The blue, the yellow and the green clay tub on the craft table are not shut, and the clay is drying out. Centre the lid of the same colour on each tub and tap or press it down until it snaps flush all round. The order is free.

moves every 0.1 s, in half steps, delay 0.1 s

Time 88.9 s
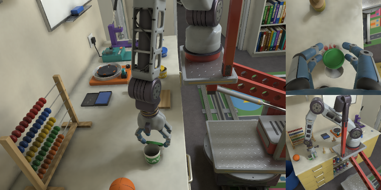C536 R493646382505599516595500470048t518467647i518531646m482541647r482459647e511499407

R497476490538500489500t500514496i500480494m500478496r500522496
R498476488538498489500t500525491i500464485m500460488r500540488
R497476487539500488500t500532485i500457476m500448478r500552478
R496478485539500488500t500518491i500475486m500453481r500547481
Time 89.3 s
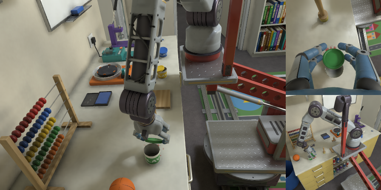C536 R492641381512591540596500470015t518482643i518512641m482538646r482462646e511506401

R494480484538500489500t500481507i500528511m500490500r500511500
R495482481537500488500t500480507i500529511m500488500r500513500
R495482478537500488500m500486500r500515500
R494488477538500489500m500483499r500518499
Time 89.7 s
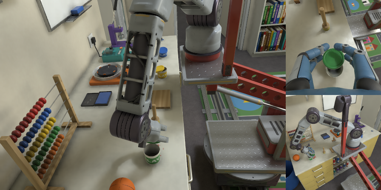C536 R491636379520576562595500470023t518478645i518517644m482538647r482461647e510518394

R492494475538500489500t500499501i500503501m500481499r500519498
R491502474539500488500m500480498r500521497
R494506474537500488500m500478496r500523496
R496506483523500494500m500476495r500525495
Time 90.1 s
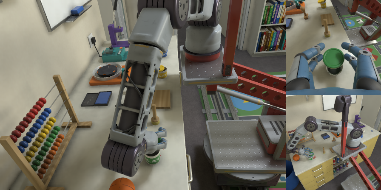C536 R490633374525555580595500470042t518471647i518528647m482538649r482462648e508537387

R498504494510500497500m500474495r500526495
Rm500473494r500528494
Rm500471493r500529493
Rm500470492r500531492
